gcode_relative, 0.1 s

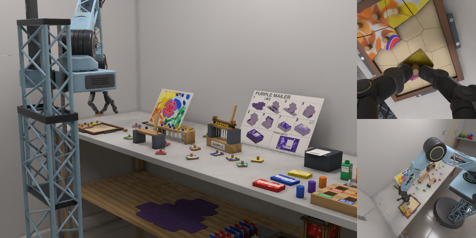R 464 588 115, -1 -1 -100, 93 -38 0, 7, tips 0 -18 176, 30 95 176, 0 12 178, -30 95 176. Camera -823 -1824 583, 61 77 -19, 79 -62 0

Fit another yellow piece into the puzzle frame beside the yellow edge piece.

G91 G1 X0.2 Y11.9 Z-15.3 A0.1 B0.0 C-1.0 S0.0
